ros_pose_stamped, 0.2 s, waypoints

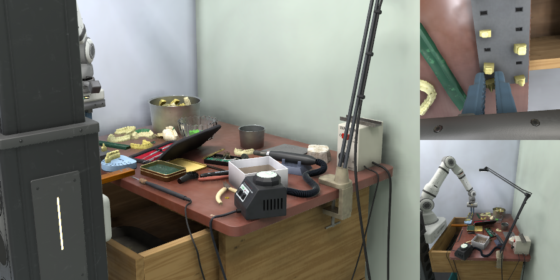R 391 -316 41, 0 0 -100, -8 100 0, 11. Base. Camera -1098 339 469, 78 -56 -27, -58 -81 -2
pose: {position: {x: 0.3905, y: -0.3163, z: 0.0406}, orientation: {x: -0.039, y: 0.999, z: -0.001, w: 0.001}}
gripper: {position: 0.0112}
base: {forward: 0.0000, left: 0.0000, turn_left: 0.000}

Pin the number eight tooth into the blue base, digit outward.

pose: {position: {x: 0.3870, y: -0.3162, z: 0.0584}, orientation: {x: -0.039, y: 0.999, z: -0.001, w: 0.001}}
gripper: {position: 0.0000}
base: {forward: 0.0001, left: 0.0000, turn_left: 0.000}
